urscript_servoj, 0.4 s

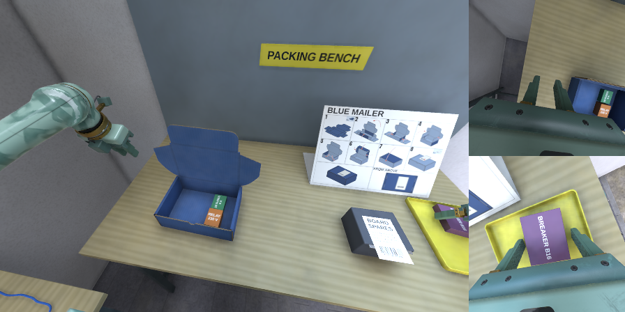R joints 43 61 -32 51 92 -70 8, 508 -650 885, 38 -7 -92, -20 -98 -1, 92. L joints 47 70 -31 111 104 -107 65, 480 406 1051, 35 0 -93, 0 -100 0, 29. Torso joints 364. Base. Head 9 43. Camera 139 14 1406, 72 12 -68, 16 -99 0
servoj([0.7431, 1.0706, -0.5611, 0.8857, 1.5972, -1.2252, 0.1430]) # right
rq_move(42) # right
servoj([0.8243, 1.2179, -0.5448, 1.9439, 1.8066, -1.8743, 1.1301]) # left
rq_move(189) # left
set_torso([0.364])
set_base([0.000, 0.000, 0.0000])
set_head([0.1637, 0.7477])

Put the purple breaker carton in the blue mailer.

servoj([0.7468, 1.0688, -0.5620, 0.8822, 1.5962, -1.2281, 0.1425]) # right
rq_move(56) # right
set_base([0.000, 0.000, 0.0001])
